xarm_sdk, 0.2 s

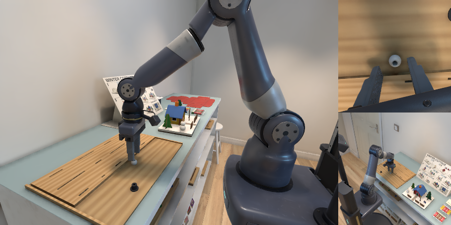R 485 77 50, 0 0 -100, -9 100 0, 40. Base. Camera 244 523 356, 25 -92 -30, -96 -27 3
arm.set_servo_cartesian([484.5, 77.0, 50.5, 179.8, 0.1, -174.8])
arm.set_gripper_position(307)
base.move(0.0, 0.0, 0.0)

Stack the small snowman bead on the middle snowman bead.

arm.set_servo_cartesian([484.8, 77.1, 39.7, 179.8, 0.1, -174.8])
base.move(0.1, 0.2, 0.0)
